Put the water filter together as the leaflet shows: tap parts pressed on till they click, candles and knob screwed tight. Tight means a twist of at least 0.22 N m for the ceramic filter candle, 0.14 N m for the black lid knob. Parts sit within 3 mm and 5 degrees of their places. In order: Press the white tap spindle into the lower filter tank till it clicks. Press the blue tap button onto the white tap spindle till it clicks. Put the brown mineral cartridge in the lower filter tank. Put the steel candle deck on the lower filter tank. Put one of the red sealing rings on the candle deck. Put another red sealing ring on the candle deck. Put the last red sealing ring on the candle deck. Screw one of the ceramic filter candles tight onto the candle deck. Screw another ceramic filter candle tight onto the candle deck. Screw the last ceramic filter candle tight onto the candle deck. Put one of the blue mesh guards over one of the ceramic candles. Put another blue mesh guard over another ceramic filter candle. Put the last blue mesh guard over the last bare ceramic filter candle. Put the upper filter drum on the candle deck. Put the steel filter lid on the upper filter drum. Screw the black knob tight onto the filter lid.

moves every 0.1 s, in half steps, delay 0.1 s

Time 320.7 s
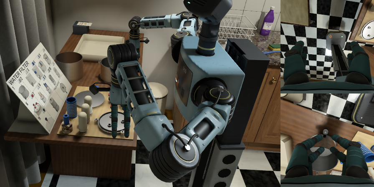C533 R508685632499600500524500403022t519481631i519519631m481516630r481484630e579615606 L498639426500600500491500600112t519566631i519434631m481434631r481566631e532618366

R381502396500534500500
R380514394499536502500r500499500
R382520395499534502500
R384528396499534502500
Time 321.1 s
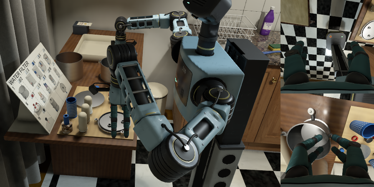C533 R488684616501600500506500400022t519481631i519519631m481519631r481481631e564617608 L498639426500600500491500600112t519566631i519434631m481434631r481566631e532618366

R387538399499532502500
R397550408499530502500
R413560421499526502500
R440562444500518503500
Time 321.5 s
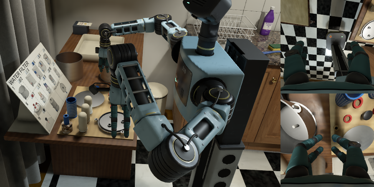C533 R471689602501600500489500401022t519481631i519519631m481519631r481481631e544622606 L498639426500600500491500600112t519566631i519434631m481434631r481566631e532618366

R465560467500510503500e452518480
R486542486e475504489
Re487504494
hold
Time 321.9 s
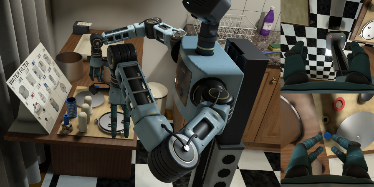C533 R461700593501600499479500402022t519481631i519519631m481519631r481481631e534626603 L498639426500600500491500600112t519566631i519434631m481434631r481566631e532618366

R501500498
hold
hold
hold
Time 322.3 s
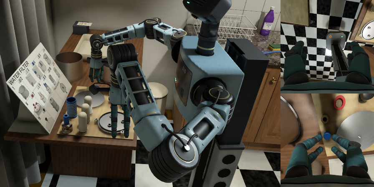C533 R460701593500600499479499402022t519481631i519519631m481519631r481481631e534626603 L498639426500600500491500600112t519566631i519434631m481434631r481566631e532618366

hold
R503498500500502500500
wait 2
R503516500
R503534500
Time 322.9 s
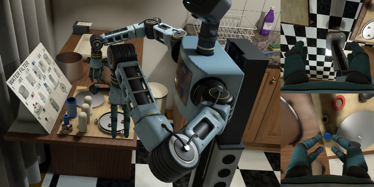C533 R460701593500600499478499402022t519481631i519519631m481519631r481481631e534626603 L498639426500600500491500600112t519566631i519434631m481434631r481566631e532618366

R503550500
R503554500
R501550498
R503540500
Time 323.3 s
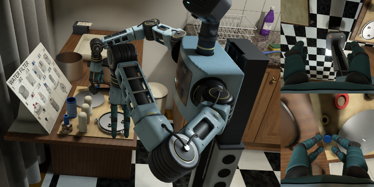C533 R460708593500600499478499402022t519481631i519519631m481519631r481481631e533628602 L498639426500600500491500600112t519566631i519434631m481434631r481566631e532618366

R503524500
hold
hold
Rt500506500i500494500m500495500r500505500
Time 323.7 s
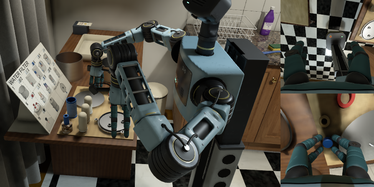C533 R461713593500600499478499402022t519481631i519519631m481519631r481481631e531630601 L498639426500600500491500600112t519566631i519434631m481434631r481566631e532618366

hold
R501498498t500506500i500494500m500495500r500505500
Rt500506500i500494500m500495500r500505500
Rt500506500i500494500m500495500r500505500
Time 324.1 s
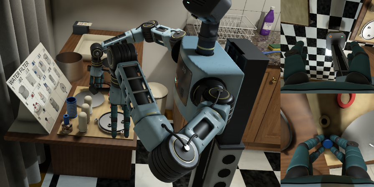C533 R461713593500600499478499402011t519486631i519514631m481515631r481485631e531630601 L498639426500600500491500600112t519566631i519434631m481434631r481566631e532618366

Rt500506500i500494500m500495500r500505500
Rt500506500i500494500m500495500r500505500
Rm500495500r500500499
Ri500496499m500494499r500500499
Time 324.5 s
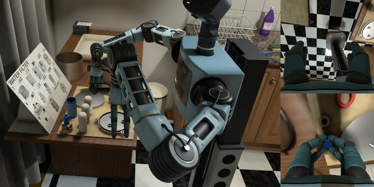C533 R461713593500600499478499402000t519493632i519508632m481511631r481489631e531630601 L498639426500600500491500600112t519566631i519434631m481434631r481566631e532618366

Rt500505498i500494497m500495498r500505498
Rt500511494i500484492m500487493r500516494
Rt500516491i500477487m500479488r500523489
Rt500517490i500474485m500477487r500524487
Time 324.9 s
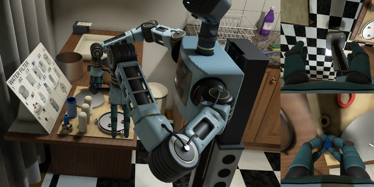C533 R460713593500600499478499402000t519494632i519507632m481507631r481491630e531630601 L498639426500600500491500600112t519566631i519434631m481434631r481566631e532618366

Rm500479488
Ri500475485r500521488
R503486500
R503466500
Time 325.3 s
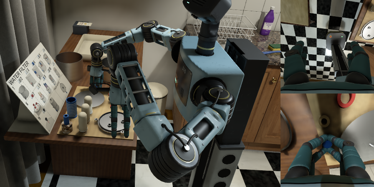C533 R461713593500600499478499402000t520496631i519506631m481506630r481494630e531630601 L498639426500600500491500600112t519566631i519434631m481434631r481566631e532618366

R507436504
R517412511500498500500
R532398527500494500500
R552396544500492500500
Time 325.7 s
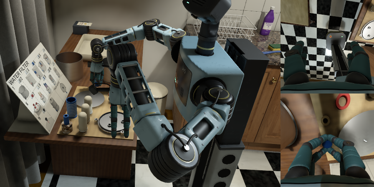C533 R461705594500600499478499402000t520496630i519506631m481506630r481494630e534627603 L498639426500600500491500600112t519566631i519434631m481434631r481566631e532618366

R573406565501488498500
R592420580501486498500
R603434592500482497500
R609444597498482499500e605478515
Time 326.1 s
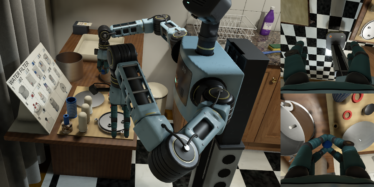C533 R471690603499600500484500401000t520496630i519506631m481506630r481494630e547621607 L498639426500600500491500600112t519566631i519434631m481434631r481566631e532618366

R613450601498480499500
R616456601501482498500
R613466598501482498500
R607478593501482498500
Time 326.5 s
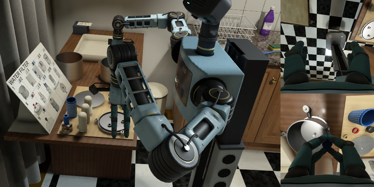C533 R489681619499600499495499400000t520496630i519506631m481506630r481494630e565617608 L498639426500600500491500600112t519566631i519434631m481434631r481566631e532618366

R589496578501486498500e557492491
R563516556501490498500e534500494
R538524532501494498500
hold
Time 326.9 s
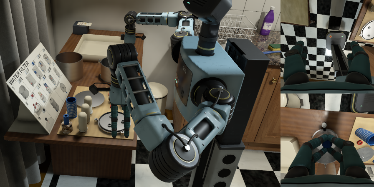C533 R504680632500600500503500400000t520496630i519506631m481506630r481495630e576616607 L498639426500600500491500600112t519566631i519434631m481434631r481566631e532618366

R509506505
R506500500t499515492
hold
hold
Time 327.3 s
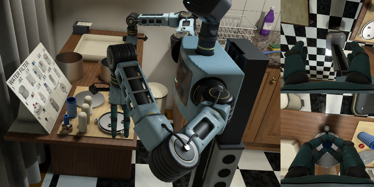C533 R507682635500600500505500400000t520496630i519506631m481505630r481495630e577616607 L498639426500600500491500600112t519566631i519434631m481434631r481566631e532618366

hold
hold
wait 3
R510512501
R517530501
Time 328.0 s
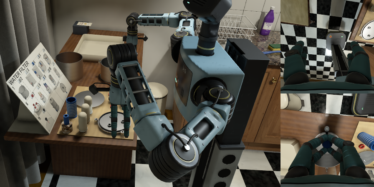C533 R507682635500600500505500400000t520496630i519506631m481506630r481495630e577616607 L498639426500600500491500600112t519566631i519434631m481434631r481566631e532618366

R520550501
R516562500
R508570499
R504570498
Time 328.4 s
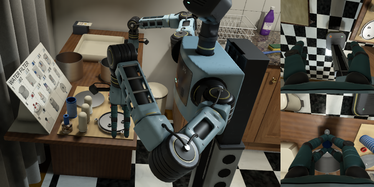C533 R509689635500600500505500400000t520496630i519506631m481505630r481495630e578616606 L498639426500600500491500600112t519566631i519434631m481434631r481566631e532618366

R504558498
R504542498e493510502
R504528498
R503520500
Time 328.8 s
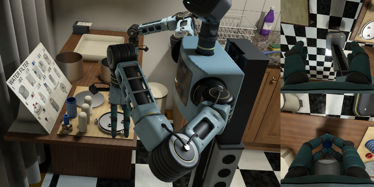C533 R509699635500600500505500400000t520496630i519506631m481505630r481495630e575616607 L498639426500600500491500600112t519566631i519434631m481434631r481566631e532618366

R503514500
R501506498
hold
hold
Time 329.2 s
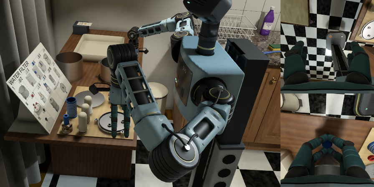C533 R510703635500600500505500400000t520496630i519506631m481505630r481495630e574617607 L498639426500600500491500600112t519566631i519434631m481434631r481566631e532618366

hold
R501502498
R501508498
R501512498
R501512498
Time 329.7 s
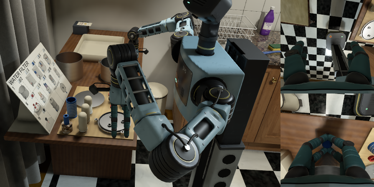C533 R510703635500600500505500400000t520496630i519506631m481505630r481495630e574618607 L498639426500600500491500600112t519566631i519434631m481434631r481566631e532618366

R501508498
hold
hold
hold
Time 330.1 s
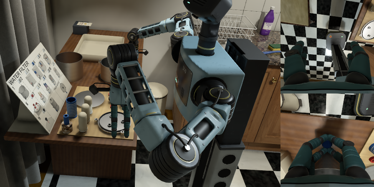C533 R510704635500600500504500400000t520496630i519506631m481505630r481494630e574618607 L498639426500600500491500600112t519566631i519434631m481434631r481566631e532618366

R501498498
R501494498
hold
hold
hold
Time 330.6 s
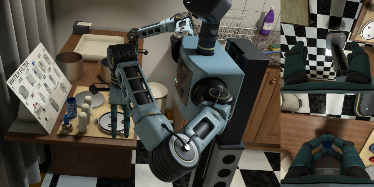C533 R509704635500600500504500400000t520496630i519506631m481505630r481494630e574618607 L498639426500600500491500600112t519566631i519434631m481434631r481566631e532618366

hold
R503498497
Rt499508495i500484491m500487493r500513493
Rt499495499i500499497m500502499r500499499
Rt499487501i500511500m500512501r500488501
Rt499487501i500513500m500513501r500487501
Rt499488501i500514501m500514501r500486501
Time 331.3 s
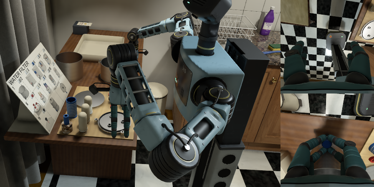C533 R509704635500600500505500400006t519488630i519510630m481510630r481489630e574618607 L498639426500600500491500600112t519566631i519434631m481434631r481566631e532618366

Rt500494500i500507500m500507501r500493501
Rt500499500i500502500m500502500r500498500
Rr500501500
Rm500499500
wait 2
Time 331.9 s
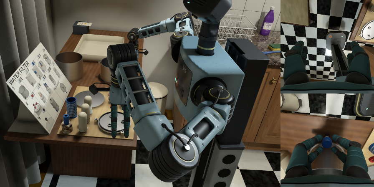C533 R510704635500600500505500400022t519481631i519519631m481519631r481481631e574618607 L498639426500600500491500600112t519566631i519434631m481434631r481566631e532618366

R503476500
R503450500
R501418498
R499398492e526490494
R486400467500498500500e517494496
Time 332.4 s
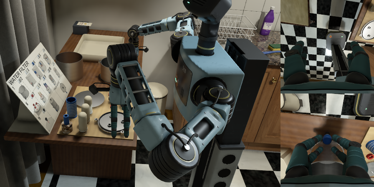C533 R510698635500600500505500400022t519481631i519519631m481519631r481481631e576616607 L498639426500600500491500600112t519566631i519434631m481434631r481566631e532618366

R472414440498494499500e507496498
R457440414498492499500e490500502
R448460398498490499500t500494500i500506500m500506500r500494500e474506506
R439476383497490500500t500486500i500514500m500514500r500486500
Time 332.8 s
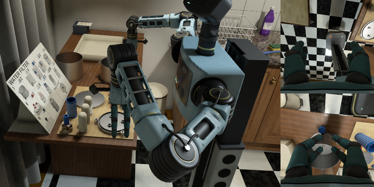C533 R506683628500600500507500400022t519481631i519519631m481519631r481481631e578615606 L498639426500600500491500600112t519566631i519434631m481434631r481566631e532618366

R435484372497490500500
R432490364499490502500
R430494360499488502500
R429498358499488502500m500502500
